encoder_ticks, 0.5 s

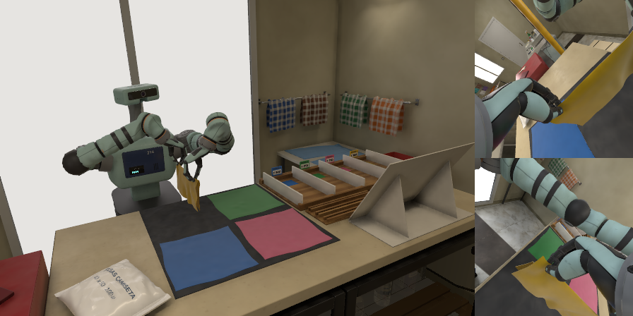R joints 103 34 -52 96 130 -89 25, 382 90 187, 1 0 -100, 0 100 0, 0, tips 12 36 103, 17 47 104, 4 47 104. L joints 96 36 -38 51 143 -121 -7, 578 90 187, 0 0 -100, 0 100 0, 0, tips 14 -36 103, 18 -48 105, 4 -46 104. Torso joints 264. Base. Camera 1586 -217 589, -86 41 -31, 44 90 -5
3215,2431,1457,3143,3532,1039,2329,0,12,36,103,17,47,104,4,47,104,3141,2455,1613,2625,3674,674,1967,0,14,-36,103,18,-48,105,4,-46,104,264,0,0,2048

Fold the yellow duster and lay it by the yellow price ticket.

3217,2428,1456,3141,3531,1039,2330,0,14,45,98,17,39,101,3,44,103,3140,2456,1614,2625,3675,673,1966,0,15,-47,98,17,-39,102,4,-43,103,264,0,4,2048
